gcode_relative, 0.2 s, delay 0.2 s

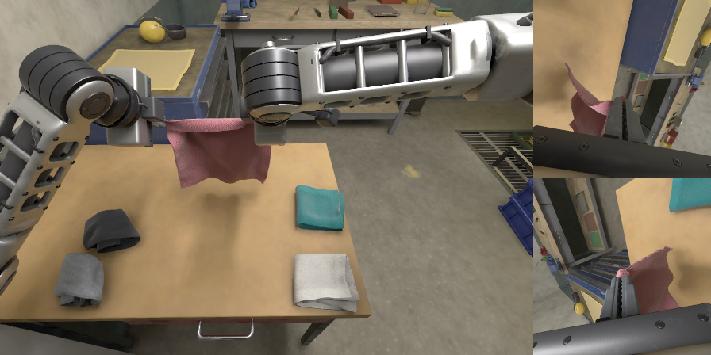R 508 -5 1073, 71 1 -71, -70 -2 -71, 3. L 504 211 1073, 70 1 -71, 71 1 70, 3. Base. Head 0 49. Camera 118 -1 1347, 66 0 -75, 0 -100 0

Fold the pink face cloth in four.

T1 G91 G1 X0.0 Y0.0 Z0.0 A0.0 B0.0 C0.0 S1.3
T2 G91 G1 X0.0 Y0.0 Z0.0 A0.0 B0.0 C0.0 S0.0
